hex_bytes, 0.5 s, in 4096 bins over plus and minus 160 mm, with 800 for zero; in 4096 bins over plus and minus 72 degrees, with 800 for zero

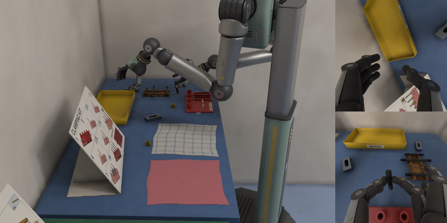R 40 751 1893, -83 55 4, -1 -9 100, 5, tips 0 -16 144, 23 78 145, 0 7 145, -23 78 145. L -207 645 1672, -55 80 23, 64 58 -50, 50, tips 0 34 145, 23 -33 147, 0 -33 147, -23 -33 147. Base. Camera 1699, -1 43 90, 100 2 0

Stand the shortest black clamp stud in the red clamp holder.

7174815A99C08DD77EFFF8008008008008008008008008008008008008087FC80080080080099E800800800800800800800800800800800800800800800
